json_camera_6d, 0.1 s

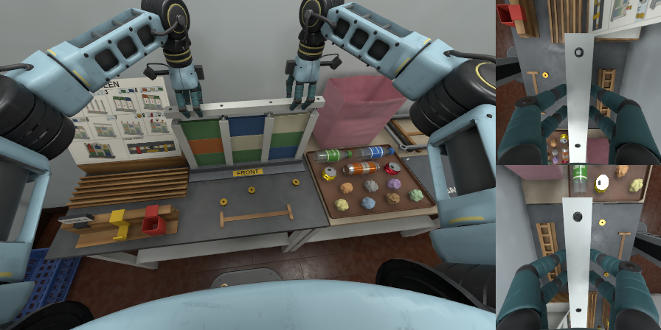R 152 -196 547, 0 58 82, 11 81 -57, 24, tips 19 -20 130, 19 20 130, -19 20 130, -19 -20 130. L -161 -167 527, 0 58 82, -12 -81 57, 24, tips 19 20 130, 19 -20 130, -19 -20 130, -19 20 131. Base. Head -6 55. Camera 660, 0 -58 -82
{"right": {"position": [0.152, -0.196, 0.547], "rotation": [0.994, -0.091, 0.067, 0.113, 0.812, -0.572], "gripper": 0.024, "thumb": [0.019, -0.020, 0.130], "index": [0.019, 0.020, 0.130], "middle": [-0.019, 0.020, 0.130], "ring": [-0.019, -0.020, 0.130]}, "left": {"position": [-0.161, -0.167, 0.527], "rotation": [-0.993, 0.094, -0.070, -0.117, -0.812, 0.572], "gripper": 0.024, "thumb": [0.019, 0.020, 0.130], "index": [0.019, -0.020, 0.130], "middle": [-0.019, -0.020, 0.130], "ring": [-0.019, 0.020, 0.131]}, "base": [0.000, 0.000, 0.000], "head": [-0.107, 0.954]}

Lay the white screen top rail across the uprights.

{"right": {"position": [0.151, -0.194, 0.549], "rotation": [0.993, -0.091, 0.070, 0.115, 0.812, -0.572], "gripper": 0.009, "thumb": [0.018, -0.002, 0.123], "index": [0.019, -0.009, 0.117], "middle": [-0.019, -0.010, 0.116], "ring": [-0.019, 0.010, 0.116]}, "left": {"position": [-0.161, -0.165, 0.529], "rotation": [-0.993, 0.094, -0.071, -0.118, -0.812, 0.572], "gripper": 0.009, "thumb": [0.019, 0.002, 0.123], "index": [0.019, 0.010, 0.115], "middle": [-0.019, 0.010, 0.115], "ring": [-0.019, -0.010, 0.116]}, "base": [0.000, 0.000, 0.000], "head": [-0.107, 0.954]}
